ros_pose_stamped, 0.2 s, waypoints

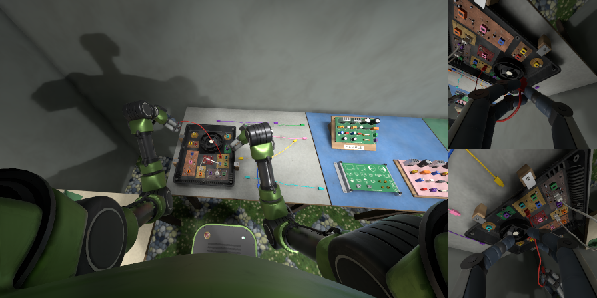R 521 -16 161, 14 49 -86, -87 48 14, 27, tips 0 -21 145, 12 16 147, -12 31 147. L 600 267 177, 19 -52 -83, 85 52 -13, 0, tips 0 10 147, 12 -11 144, -12 2 139. Base. Camera 101 5 792, 52 3 -85, 6 -100 0
right_pose: {position: {x: 0.5215, y: -0.0157, z: 0.1613}, orientation: {x: -0.474, y: 0.839, z: 0.188, w: 0.189}}
right_gripper: {position: 0.0274}
right_thumb: {thumb_x: 0.0000, thumb_y: -0.0210, thumb_z: 0.1455}
right_index: {index_x: 0.0115, index_y: 0.0163, index_z: 0.1468}
right_middle: {middle_x: -0.0115, middle_y: 0.0309, middle_z: 0.1467}
left_pose: {position: {x: 0.5997, y: 0.2673, z: 0.1775}, orientation: {x: 0.452, y: 0.844, z: -0.195, w: 0.215}}
left_gripper: {position: 0.0000}
left_thumb: {thumb_x: 0.0000, thumb_y: 0.0096, thumb_z: 0.1466}
left_index: {index_x: 0.0115, index_y: -0.0110, index_z: 0.1442}
left_middle: {middle_x: -0.0115, middle_y: 0.0016, middle_z: 0.1386}
base: {forward: 0.0000, left: 0.0000, turn_left: 0.000}

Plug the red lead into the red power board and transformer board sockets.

right_pose: {position: {x: 0.5568, y: -0.0714, z: 0.2008}, orientation: {x: -0.504, y: 0.839, z: 0.145, w: 0.143}}
right_gripper: {position: 0.0271}
right_thumb: {thumb_x: 0.0000, thumb_y: -0.0216, thumb_z: 0.1457}
right_index: {index_x: 0.0115, index_y: 0.0162, index_z: 0.1468}
right_middle: {middle_x: -0.0115, middle_y: 0.0307, middle_z: 0.1469}
left_pose: {position: {x: 0.5986, y: 0.2530, z: 0.1510}, orientation: {x: 0.445, y: 0.844, z: -0.207, w: 0.218}}
left_thumb: {thumb_x: 0.0000, thumb_y: -0.0107, thumb_z: 0.1365}
left_index: {index_x: 0.0115, index_y: 0.0115, index_z: 0.1321}
left_middle: {middle_x: -0.0115, middle_y: 0.0051, middle_z: 0.1360}
base: {forward: 0.0000, left: -0.0001, turn_left: 0.000}
